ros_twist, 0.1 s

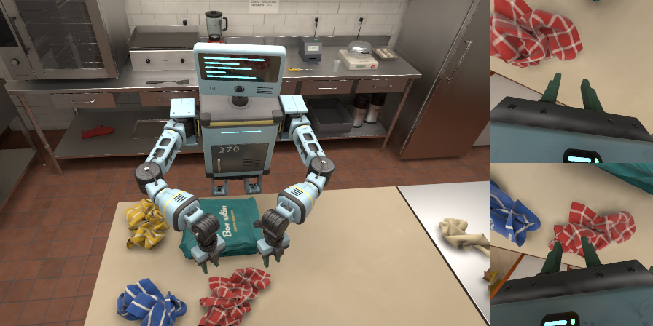R 598 -159 994, 11 2 -99, -53 85 -4, 37. L 598 69 990, 11 2 -99, -35 94 -2, 39. Base. Camera 1165 -128 2004, -74 11 -67, 12 99 3

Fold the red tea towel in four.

right_twist: {linear: {x: -0.018, y: 0.014, z: -0.035}, angular: {x: -0.07, y: 0.09, z: 0.72}}
right_gripper: {position: 0.037}
left_twist: {linear: {x: -0.015, y: -0.001, z: -0.044}, angular: {x: -0.07, y: 0.05, z: 0.55}}
left_gripper: {position: 0.039}
cmd_vel: {linear: {x: 0.000, y: 0.000}, angular: {z: 0.00}}
